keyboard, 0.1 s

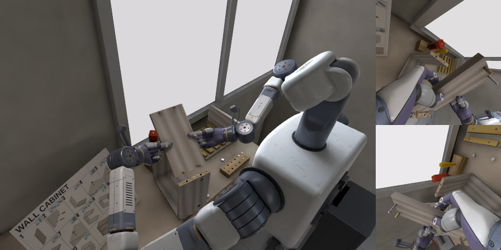R 31 688 766, -93 -19 -30, -34 76 55, 10, tips 15 35 124, 24 60 126, 6 61 125, -10 43 56, -22 42 51. L -54 692 713, 89 7 45, 34 -76 -55, 10, tips 14 -33 124, 23 -58 125, 7 -59 126, -10 -43 56, -22 -42 51. Base. Camera 1031, 2 64 77, 100 -4 0

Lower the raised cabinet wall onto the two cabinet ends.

R> i4 j2 x10 L> r1 i3 j2 x10 thumb 1 0 0
